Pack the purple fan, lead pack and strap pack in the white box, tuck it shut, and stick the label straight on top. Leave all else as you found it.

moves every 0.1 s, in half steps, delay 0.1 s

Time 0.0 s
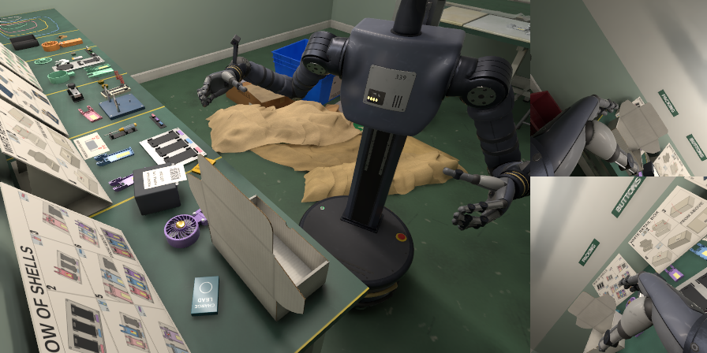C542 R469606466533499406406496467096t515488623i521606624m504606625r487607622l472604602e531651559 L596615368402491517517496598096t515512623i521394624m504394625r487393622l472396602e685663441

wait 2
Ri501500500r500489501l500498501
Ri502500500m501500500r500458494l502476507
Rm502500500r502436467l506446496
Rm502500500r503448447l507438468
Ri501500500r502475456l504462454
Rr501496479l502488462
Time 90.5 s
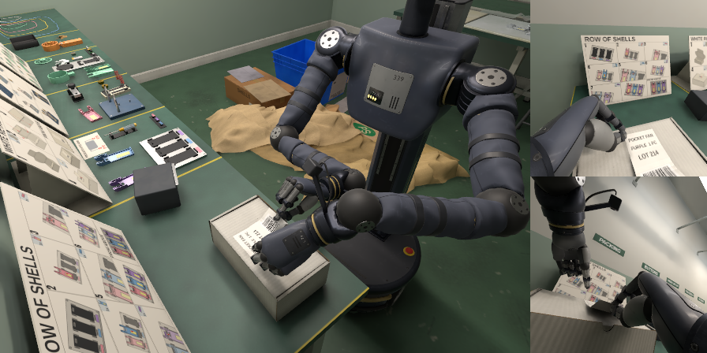C542 R506638374427546450448415498000t517541623i519551625m507545563r490543556l478542550e514650468 L494633348456578544576507564000t515462624i517451625m506456568r490459561l478459555e611617355

hold
L485510520
L470520538498502499500
R500500500 L465524545
L470520538t500495499
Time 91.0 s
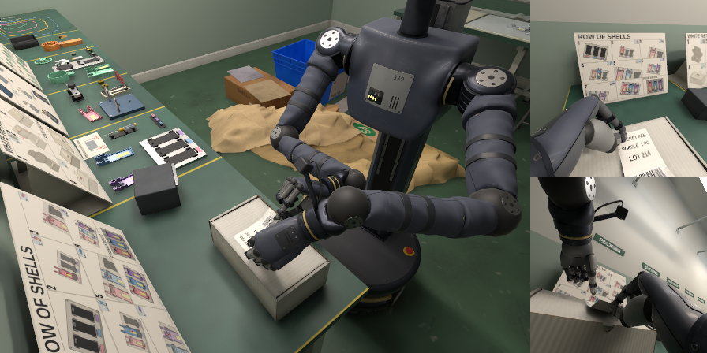C542 R506638374427546450448415498000t517541623i519551625m507545563r490543556l478542550e514650468 L491636352457579544577507564000t515463624i518452624m506456568r490459561l478459555e609618356

L481518523
L492518510i500499500
L499518504t500495498
L499518502t500496498e504502499
L503514503
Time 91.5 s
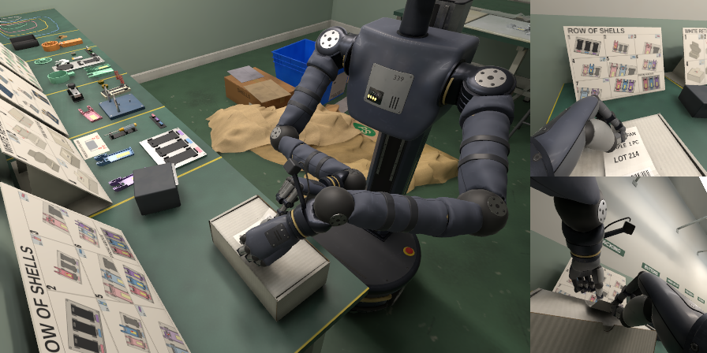C542 R506638373427546450448415498000t517541623i519551625m507545563r490543556l478542550e514650468 L486641358457579544577507564000t515463624i518452625m506456568r490459561l478459555e605621358

L509514505t500491497i501504498
L514514509t500487495i502509495m500500498r500500498l500500499
L519514513i502510495m500500497r500500497l500499498
L520512515t499493497i501506497
L518512515t498501500i498499500m500500497r500499497l500499498
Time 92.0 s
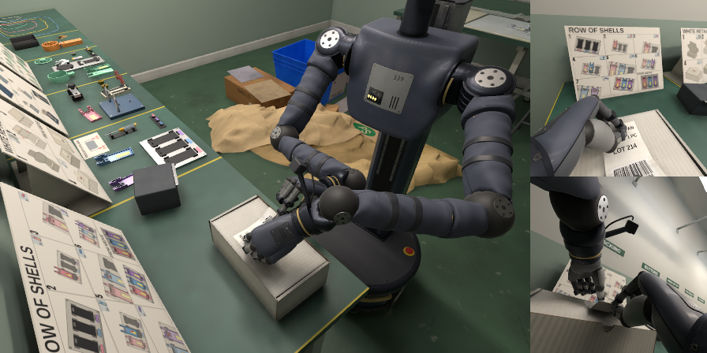C542 R506638374427546450448415498000t517541623i519551625m507545563r490543556l478542550e514650468 L489642360456579544577508564000t517459622i521450626m506456566r490459558l478459553e608622358

L513514511i497500499m500499499r499499499l501500499
Rt504509497i500489496 L508516507t498501500i499503499m500500501r500500501l501501501
R498496499t501503499i499496499 L505518504501500498500t498495498i501511495
R496492499t500499500i500501500 L504518501t499492497i501515494m501500500r500500501l500501500
R495490496t500498500i501502500 Lt499492498i501515494m500499498r499499499l500499499
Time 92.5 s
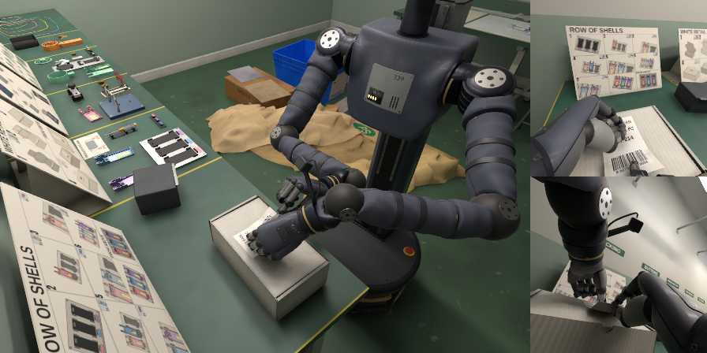C542 R506638374427546449448414498000t517540624i518551626m507545563r490543556l478542550e514650468 L492642362455578544577508564000t518457621i520448626m506456566r490458558l479459553e611623357

R493492496t501497500i501504500 Lt498492498r499499498l500499498
R498496499t501497500i500508501e495492496 Lt498492498i498515494m500499498
R502498501t500490500i499520501m500499505r500498503l500499503 L500514500r500499498
R504498501t499488500i496518500m500498507r500499503 Lt498492498
R506498502t499488500i497509498m500498508r500498507l501498506 Li500516494
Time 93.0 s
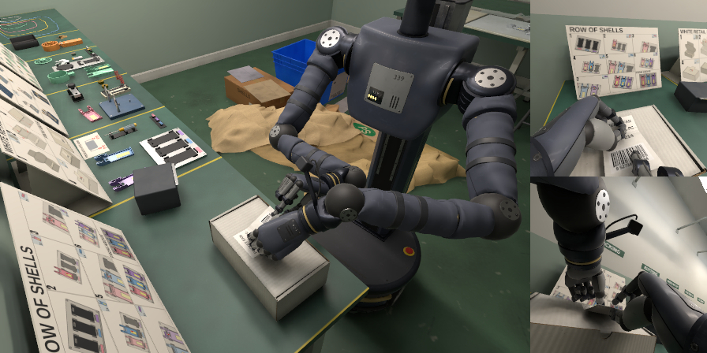C542 R505636374427546450448415498005t516532624i518561627m507544565r490542557l478541552e513648467 L492642362455578544577508564000t517455622i519447626m507455563r490457556l478458551e611623357

R508496503t500492500i498501499m500500506r500499504l501499503
R509496503i499498500 Lt499491497i500517493
R511494506t500499500r500500502l500500502
R513494506t501501500m500500502
R513494505t501502499r500500502 Li495515494
